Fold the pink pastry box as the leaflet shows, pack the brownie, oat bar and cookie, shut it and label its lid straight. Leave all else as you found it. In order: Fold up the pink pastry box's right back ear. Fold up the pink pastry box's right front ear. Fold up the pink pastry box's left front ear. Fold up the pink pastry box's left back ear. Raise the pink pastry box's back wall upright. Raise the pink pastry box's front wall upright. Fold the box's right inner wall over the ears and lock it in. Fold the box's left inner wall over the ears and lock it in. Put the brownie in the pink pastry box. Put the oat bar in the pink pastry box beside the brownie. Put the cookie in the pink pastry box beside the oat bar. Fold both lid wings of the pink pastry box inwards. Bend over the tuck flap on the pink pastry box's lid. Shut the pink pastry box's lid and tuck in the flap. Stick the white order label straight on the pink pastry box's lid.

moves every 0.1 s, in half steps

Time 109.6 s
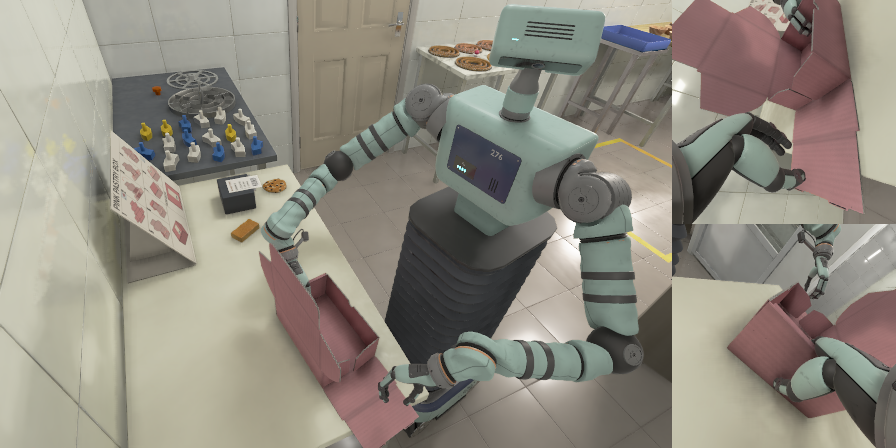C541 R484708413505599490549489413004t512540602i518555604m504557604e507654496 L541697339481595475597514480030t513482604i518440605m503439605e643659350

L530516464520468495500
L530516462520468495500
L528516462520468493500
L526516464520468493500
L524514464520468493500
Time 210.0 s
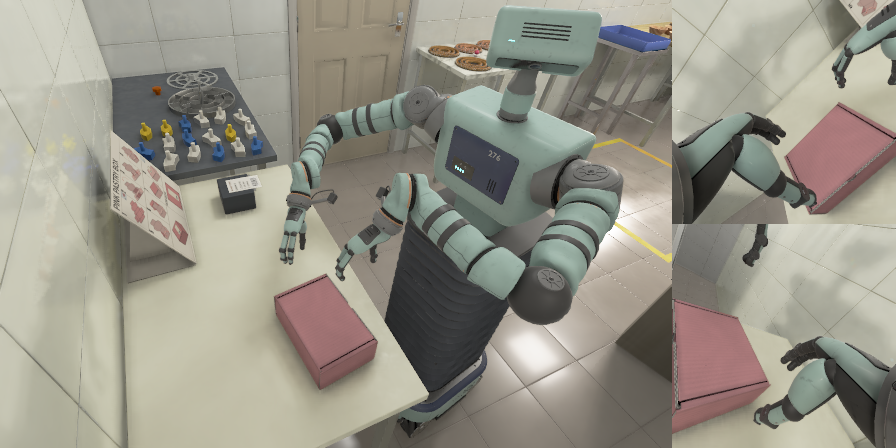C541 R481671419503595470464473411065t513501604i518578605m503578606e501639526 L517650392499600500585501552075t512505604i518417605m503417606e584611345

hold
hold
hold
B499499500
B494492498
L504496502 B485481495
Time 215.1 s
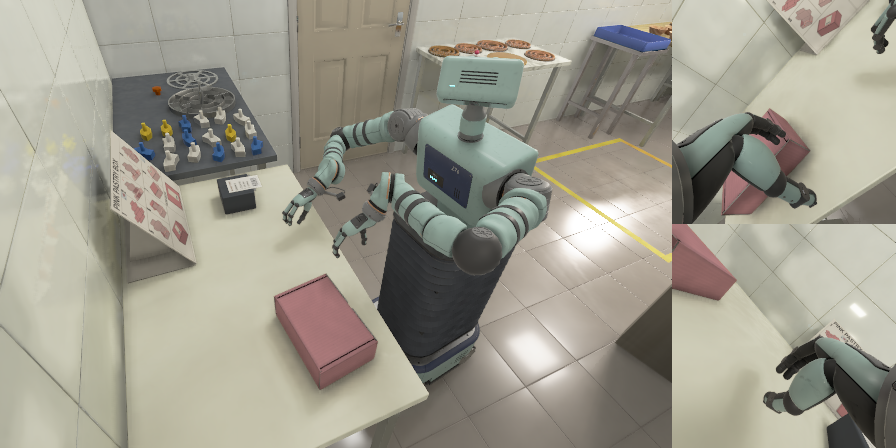C541 R474696480467590472430457443027t513520604i518558605m503560605e514678579 L516678433500600500588500548075t512505604i518417605m503417606e573623380

R488494537497534514500t500503500i500498500m500499500
R486494535497534514500t502517496i499490497m500495498
R486496535497534514500t500501500i500499500m500499500
R486496535497534516500t501508498i500494499m500495499
R488496535497534516500t499494502i501504502m500501501
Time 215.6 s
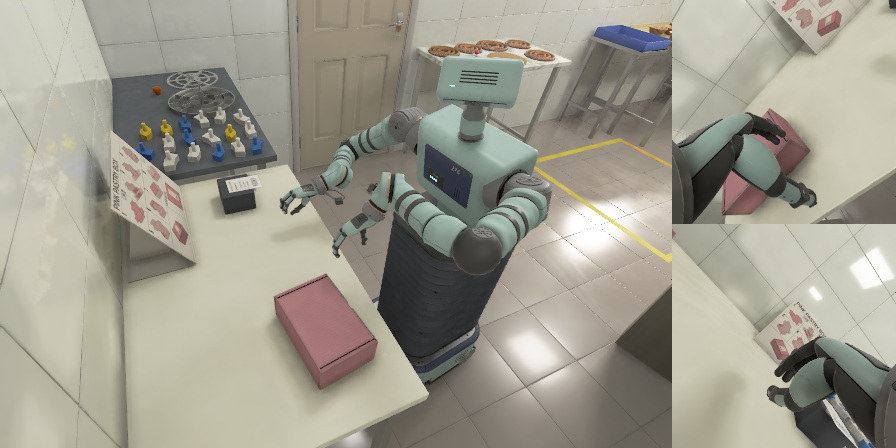C541 R469695490448583482422445470015t513527603i517553604m503556605e523689577 L516678434500600500588500548075t512505604i518417605m503417606e573623380

R486494535497534514500i500504501e525534480
R484494537497532514500e521524487
R479494551495520518500e518492527
R472492568492504525500e517454573
R467492580492490529500t500499500
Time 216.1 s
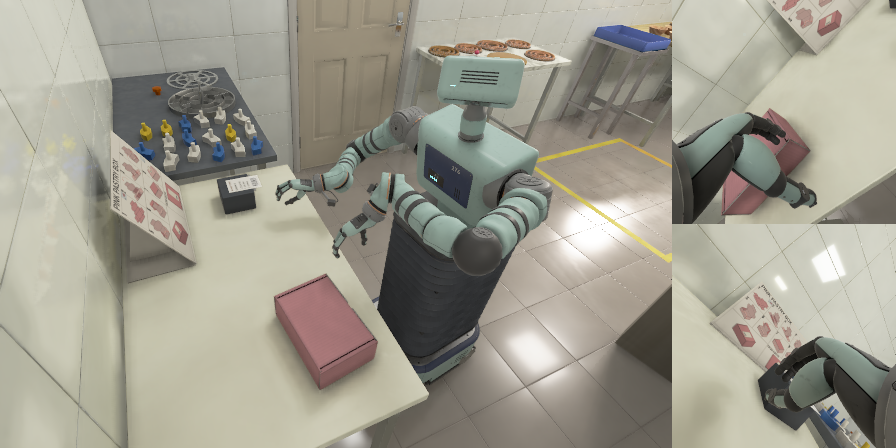C541 R462694504432572490428431489021t512523605i517557605m503557605e529688583 L516678433500600500588500548075t512505604i518417605m503417606e573623380

R464490587492482531500
R464490587492480531500e531420578
R464490585492480531500e534438558
R464488585492480531500e537462540
R467490578492482529500e530480524
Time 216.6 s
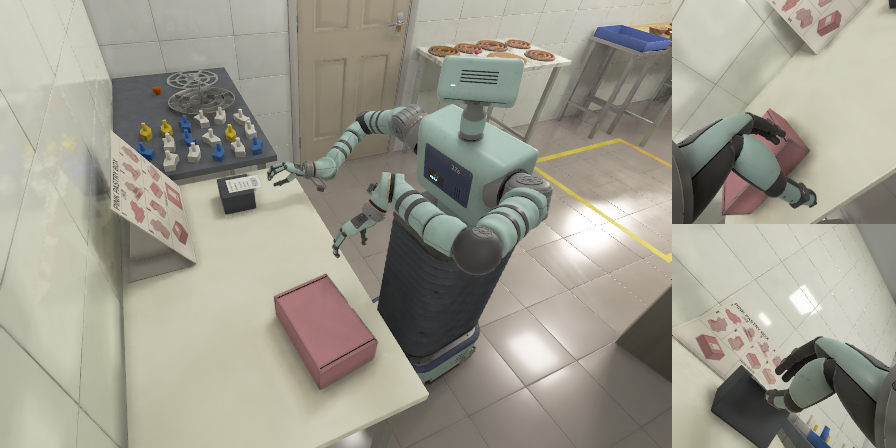C541 R451691528418549471453413485022t512522605i517557605m503557605e539669603 L516678434500600500588500548075t512505604i518417605m503417606e573623380

R481494547495488518500e515494509
R495498514e504504500
R502496500
hold
hold
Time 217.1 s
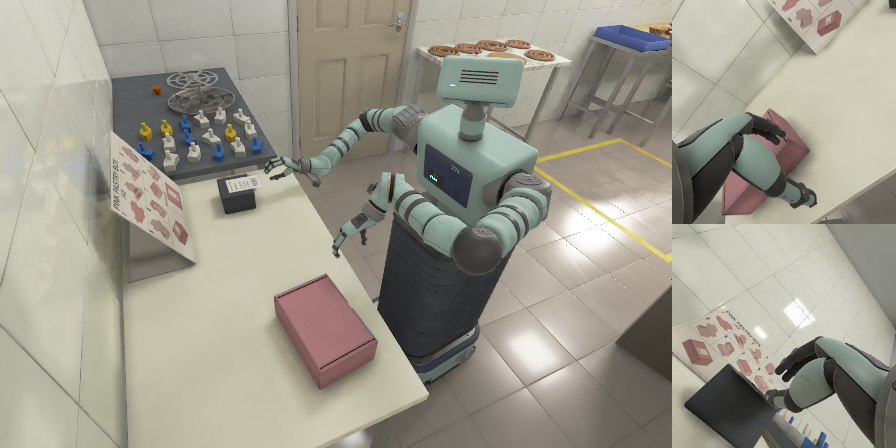C541 R448690534416542465461409484022t512522605i517557605m503557605e541669604 L516678433500600500588500548075t512505604i518417605m503417606e573623379

hold
R490506495t500503499i500498499m500499499
R477516488t501513497i500492498m500496499
R471514486t500503500i500498500m500499500
R471508486t501511497i500493498m500496499
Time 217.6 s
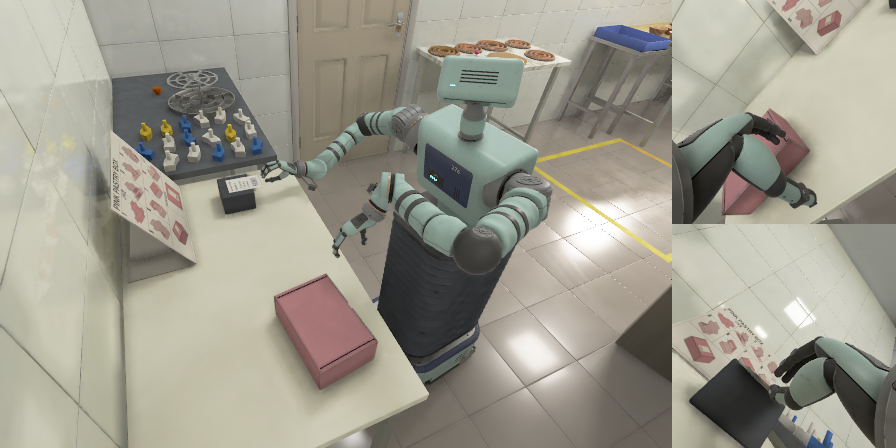C541 R443693532416542466461409484011t513529603i517552604m503554605e538672601 L516678434500600500588500548075t512505604i518417605m503417606e573623380

R473504486t500496501i500502501m500499500
R475500488t500495501m500500501
R485498493
hold
hold
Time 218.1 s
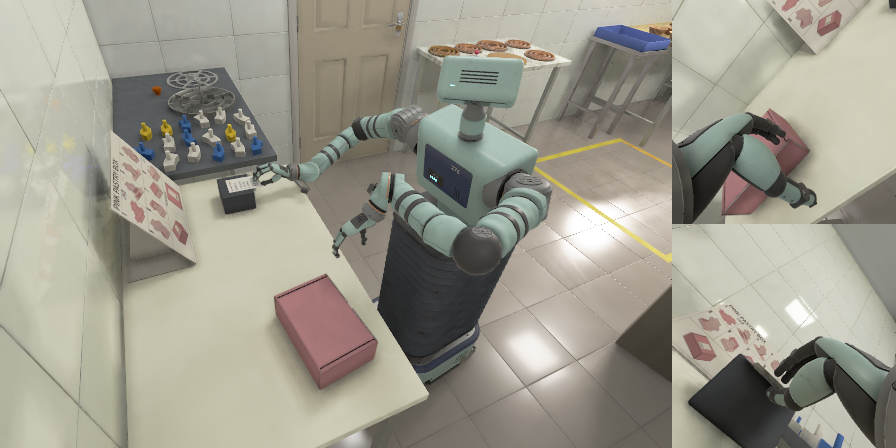C541 R438695529416542466461409484016t513525604i517554605m503554606e534675598 L516678434500600500588500548075t512505604i518417605m503417606e573623380

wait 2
Rt500502500i500497500m500496500
Rt500504500i500495500m500494500
Ri500495500m500494499
Rt500504500i500495500m500494499
Rt500503500i500495500m500495500
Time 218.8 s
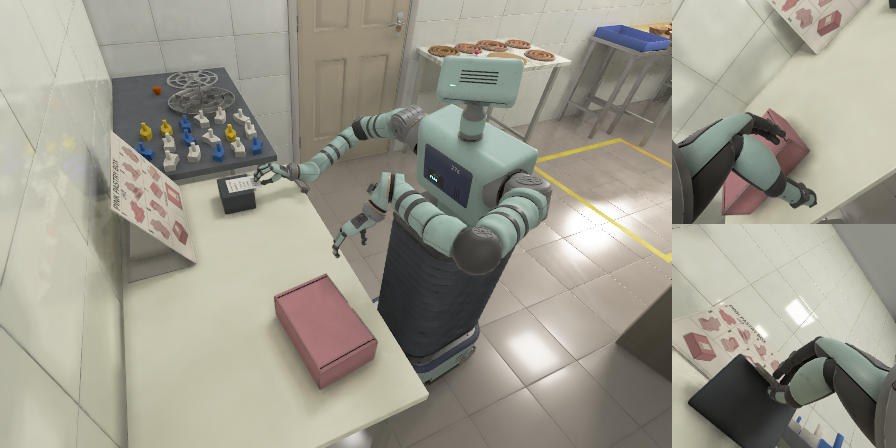C541 R438695529416542466461409484006t513529604i517548606m503547605e534675598 L516678434500600500588500548075t512505604i518417605m503417606e573623380

Rt500503500i500494500m500495500
Rt500504500i500495500m501500500
Ri500498499
Rt499500500i500497499m500498499
Rt500504499i500494498m500496499
